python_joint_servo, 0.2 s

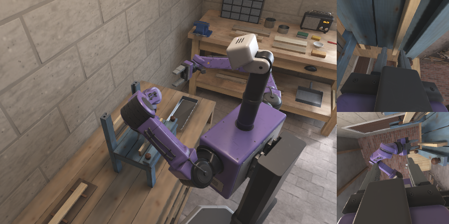R joints 95 58 79 89 28 -77 14, 528 -126 410, -10 100 0, 0 0 -100, 66. L joints 136 16 39 105 -23 -102 18, 434 189 271, -17 47 -87, -94 -35 0, 28. Torso joints 781. Base. Camera -212 657 1196, 51 -51 -69, -70 -71 0
right.servo_j([1.660, 1.015, 1.382, 1.557, 0.483, -1.344, 0.251])
right.gripper.move(0.066)
left.servo_j([2.379, 0.285, 0.689, 1.832, -0.404, -1.772, 0.322])
left.gripper.move(0.028)
torso.move(0.781)
base.move(0.000, 0.000, 0.000)

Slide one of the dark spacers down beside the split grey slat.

right.servo_j([1.661, 1.014, 1.382, 1.556, 0.483, -1.344, 0.253])
left.servo_j([2.413, 0.277, 0.687, 1.679, -0.294, -1.942, 0.266])
torso.move(0.780)
